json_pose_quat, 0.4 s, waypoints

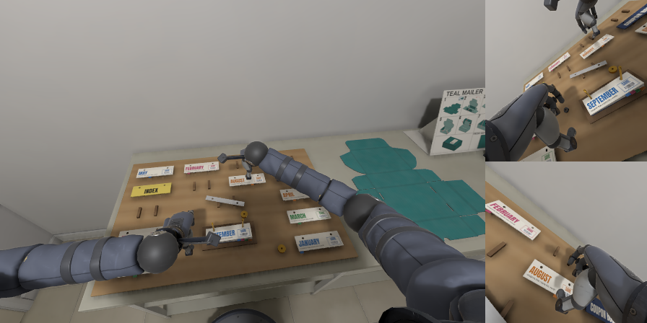R 635 -92 944, 0 0 -100, 100 -1 0, 37, tips 15 11 113, 15 82 114, 6 43 74, -10 40 66, -21 39 60. L 384 108 965, 1 -4 -100, -100 0 -1, 37, tips 15 -11 113, 15 -82 114, 6 -43 74, -10 -40 66, -22 -39 59. Base. Camera 129 -9 1550, 67 -9 -73, -13 -99 0
{"right": {"position": [0.635, -0.092, 0.944], "rotation": [0.000, -0.709, -0.705, 0.002], "gripper": 0.037, "thumb": [0.015, 0.011, 0.113], "index": [0.015, 0.082, 0.114], "middle": [0.006, 0.043, 0.074], "ring": [-0.010, 0.040, 0.066], "little": [-0.021, 0.039, 0.060]}, "left": {"position": [0.384, 0.108, 0.965], "rotation": [0.013, 0.706, -0.708, 0.018], "gripper": 0.037, "thumb": [0.015, -0.011, 0.113], "index": [0.015, -0.082, 0.114], "middle": [0.006, -0.043, 0.074], "ring": [-0.010, -0.040, 0.066], "little": [-0.022, -0.039, 0.059]}, "base": [0.000, 0.000, 0.000]}

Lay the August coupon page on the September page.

{"right": {"position": [0.636, -0.082, 0.942], "rotation": [0.000, -0.710, -0.705, 0.000]}, "left": {"position": [0.351, 0.266, 0.944], "rotation": [0.003, 0.706, -0.708, 0.002]}}
